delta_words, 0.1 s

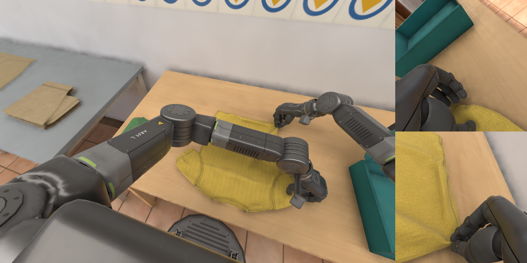R 348 540 434, 0 100 0, -58 0 81, 0, tips 14 39 125, 21 49 125, 5 50 126, -12 47 122, -28 49 109. L 325 542 136, 0 100 0, -96 0 30, 36, tips 15 -21 124, 21 -72 125, 4 -72 125, -12 -72 122, -28 -74 109. Base. Head 18 51. Camera 567, -1 80 60, 100 2 0

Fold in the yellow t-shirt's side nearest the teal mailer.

R right 0 open 1t505534483i498481491m499491494r500500500l500500500 L left 1 down 4 cw 3 close 1t500500500i500500500m500500500r500500500l500499500 B500500500
